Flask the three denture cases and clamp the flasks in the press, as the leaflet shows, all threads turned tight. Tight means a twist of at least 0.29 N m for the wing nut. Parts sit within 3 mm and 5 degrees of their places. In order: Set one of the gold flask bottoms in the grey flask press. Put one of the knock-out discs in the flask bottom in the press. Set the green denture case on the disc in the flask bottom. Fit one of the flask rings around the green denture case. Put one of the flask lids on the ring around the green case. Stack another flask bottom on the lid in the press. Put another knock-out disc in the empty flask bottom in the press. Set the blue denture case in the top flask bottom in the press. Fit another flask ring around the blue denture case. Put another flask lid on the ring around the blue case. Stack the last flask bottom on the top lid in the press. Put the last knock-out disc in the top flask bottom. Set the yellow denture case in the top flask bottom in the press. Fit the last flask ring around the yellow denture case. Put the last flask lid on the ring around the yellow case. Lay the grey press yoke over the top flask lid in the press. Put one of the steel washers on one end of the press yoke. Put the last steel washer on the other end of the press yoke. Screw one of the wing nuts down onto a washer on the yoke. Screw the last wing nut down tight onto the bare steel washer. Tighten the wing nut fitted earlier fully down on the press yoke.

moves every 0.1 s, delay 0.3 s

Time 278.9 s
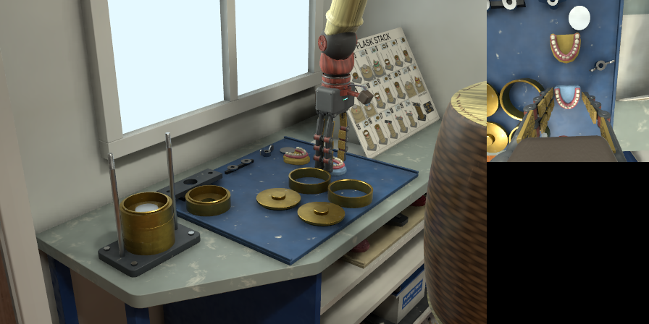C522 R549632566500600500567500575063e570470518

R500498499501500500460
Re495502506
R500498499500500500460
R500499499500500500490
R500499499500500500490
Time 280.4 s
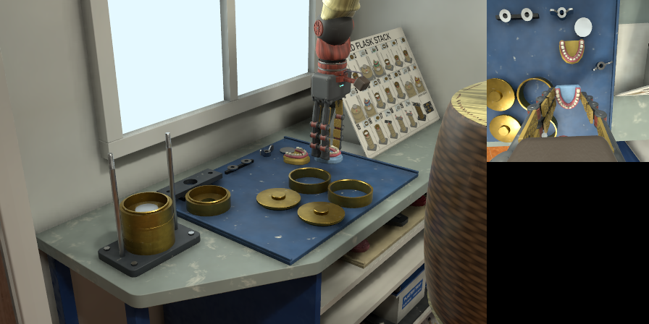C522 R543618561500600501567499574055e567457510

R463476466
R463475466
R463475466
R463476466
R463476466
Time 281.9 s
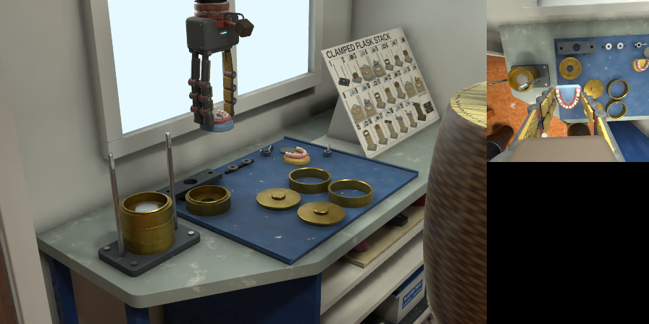C522 R480580509501600501567499574055e543435469

R462493465
R465505468
R470518473
R482535483
R493547493
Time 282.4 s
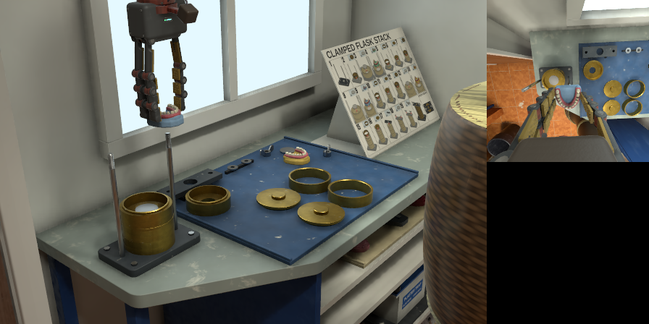C522 R458574491501600501567499574055e533439460

R501551500
R503547502
R503535502
R503523500
R502510500500500501500
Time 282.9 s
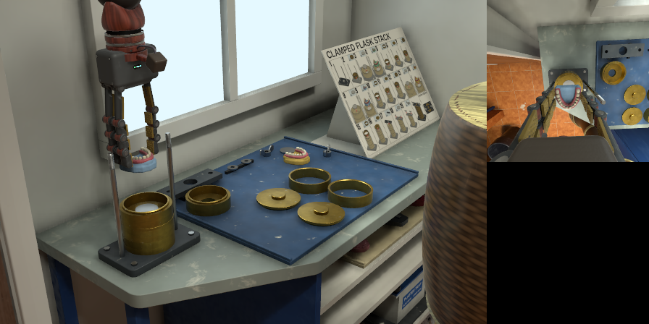C522 R450596485501600500567499574055e522454460

hold
hold
hold
hold
R502498501
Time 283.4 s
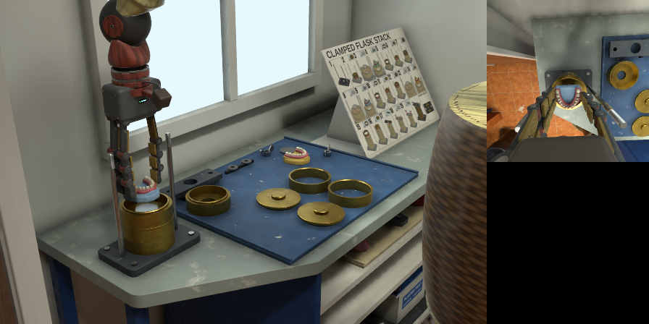C522 R450605485500600500567500574055e520458461

R503498501
R503498501
hold
hold
hold
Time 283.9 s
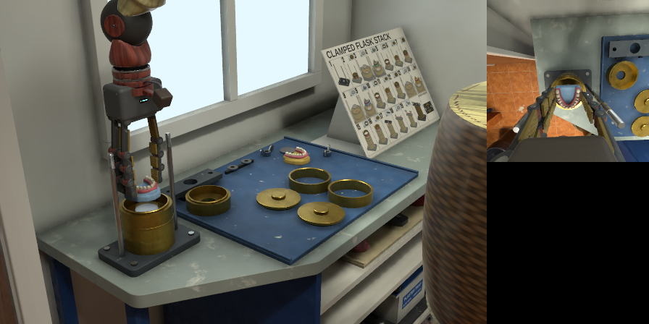C522 R451605486500600500567500574055e520458461

R502503499
R502508499
R502510499
R501508500
R502507500
R502505500
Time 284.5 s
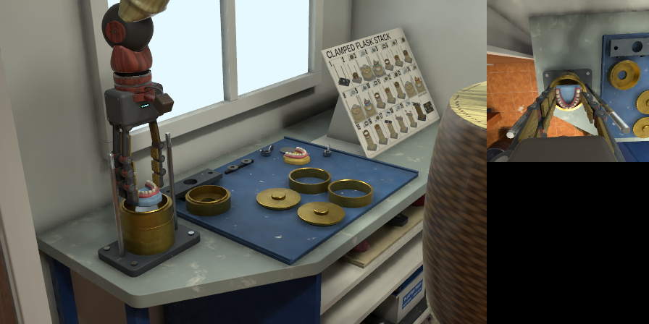C522 R451609485500600500567500574055e519461462

hold
hold
hold
R502498499
hold
R502498499
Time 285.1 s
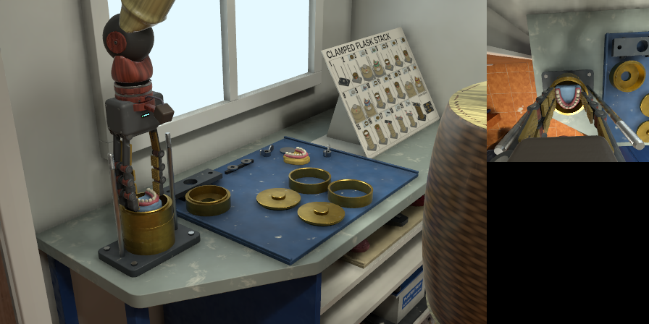C522 R451612485500600500567500574055e518463462

hold
R502498499
hold
hold
R502498500500500500510
R502498500500500500508
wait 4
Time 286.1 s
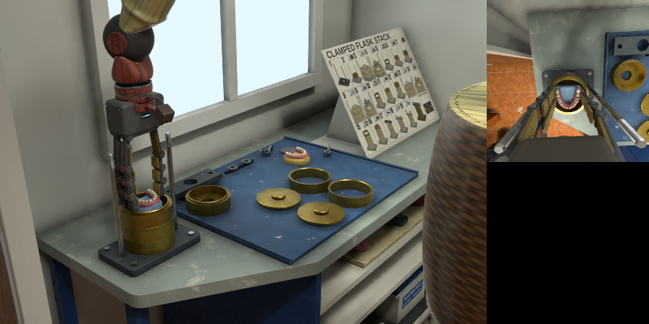C522 R451612485500600500567500574055e518463462

R501496500
R501488500
R502477500
R502463500
R502451500
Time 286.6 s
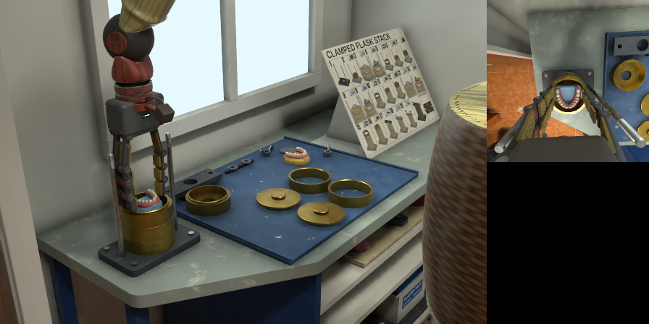C522 R451611485500600500567500574063e518462462

R502444500
R504444501500501500540
R510446504499503499540
R519451508499505499540
R532466515500506500540
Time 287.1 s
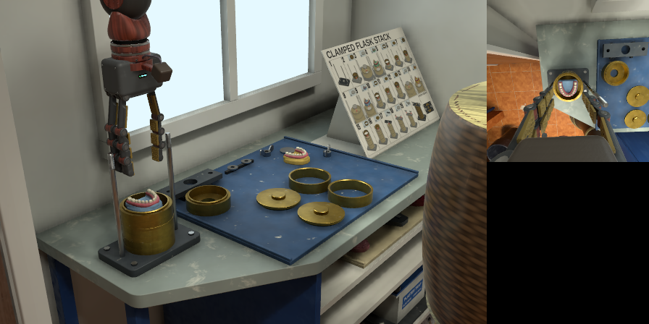C522 R451589485499600501567500574063e527445459

R543483519500507500539
R549500522500508499500
R549511523500509499500
R547519522500510499500
R545522521500510499500
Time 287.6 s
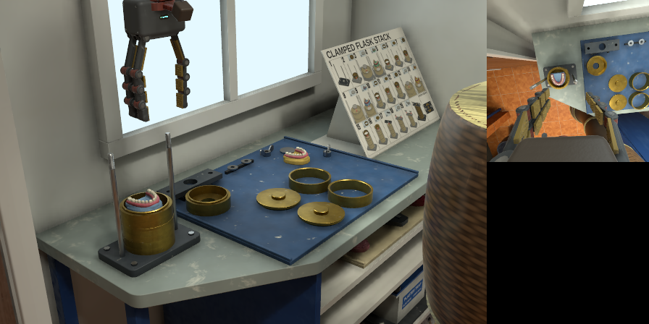C522 R466571491499600500575501567088e542432460

R545525520500510499500
R546526520500510500500
R546526520501510500500
R545526520501510500500
R544527520501510499500
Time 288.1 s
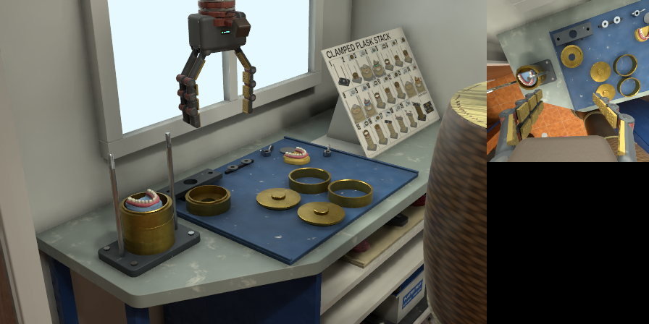C522 R491583502500600499586501552107e550432468

R544527520500510499500
R544526520500510500500
R545526521501509500500
R546527520501509500500
R545527519501509499500
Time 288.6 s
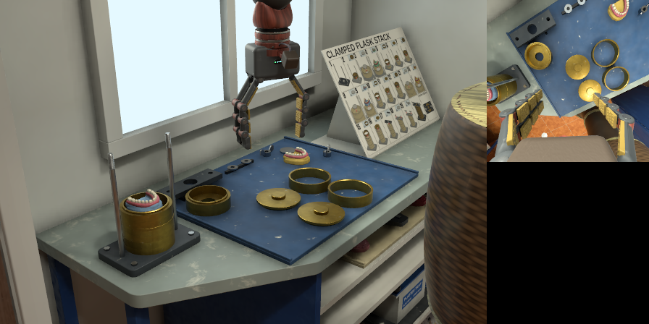C522 R515599512500600499594500534107e555438480

R544526520501509499500
R544527520501508500500
R542528519501507500500
R537527517501506500500
R526522512501504499500
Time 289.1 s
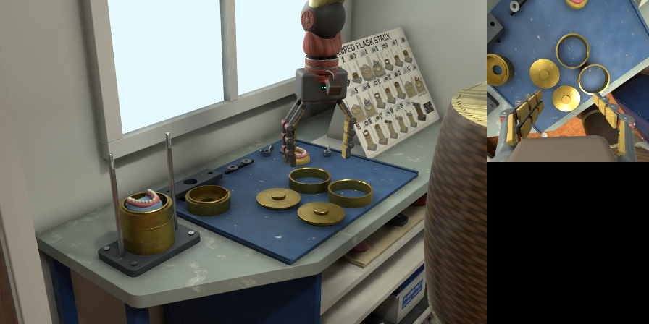C522 R539614522500600499598500517107e563447494

R515517506501502499500
R505508502
R501501500
hold
R500498499500500500500
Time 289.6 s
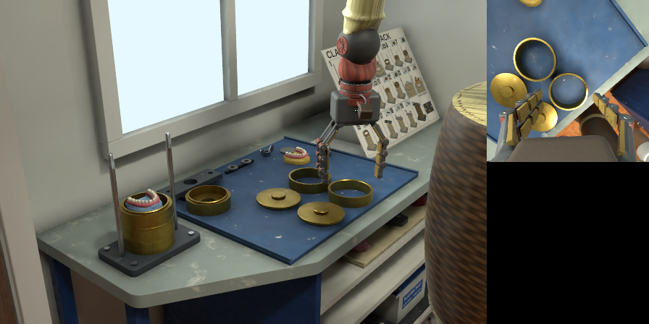C522 R554627528500600500600500509107e568456503

hold
R500499500
hold
hold
hold
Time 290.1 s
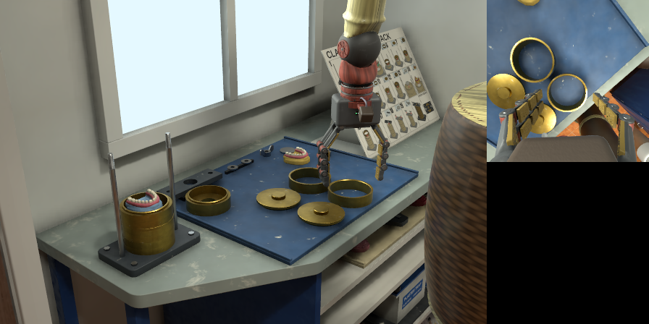C522 R554626529500600500600500510107e568456503

R499499499
hold
hold
R501498499
hold
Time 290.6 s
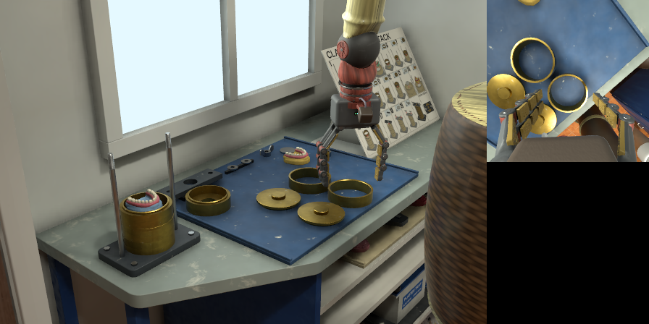C522 R553627529500600500600500509107e567456503

R501503499
R501512500
R501517500
R500515500
R500509500
R501503499
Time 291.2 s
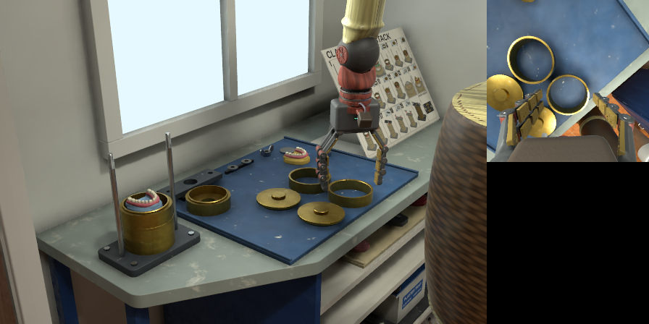C522 R553631529500600500600500509107e566460505

hold
hold
R501499499500500500460
R500499499500500500460
R500499499500500500460
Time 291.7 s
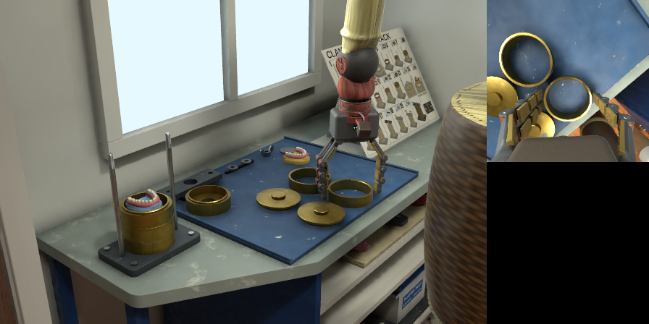C522 R553634529500600500600500510107e566463506

hold
Re497500507
R501498499500500501460
R501498500500500500460
R501498500500500500490
